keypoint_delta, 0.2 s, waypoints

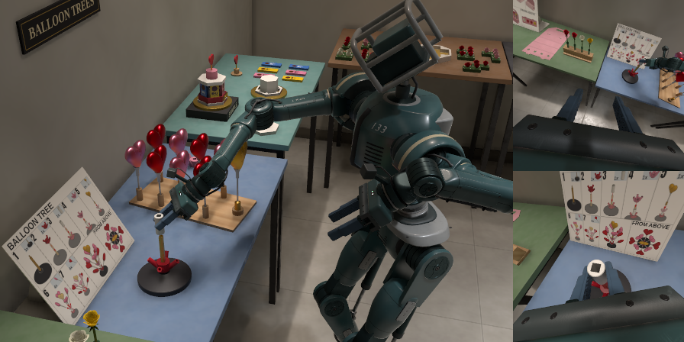R -273 1005 1408, -74 64 -21, -28 -1 96, 25. L 169 733 1021, -78 62 10, 13 0 99, 55. Base. Camera 1217, 0 51 86, 100 -1 0

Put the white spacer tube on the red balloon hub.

R501513500499500505501500496 L500500500 B500500500
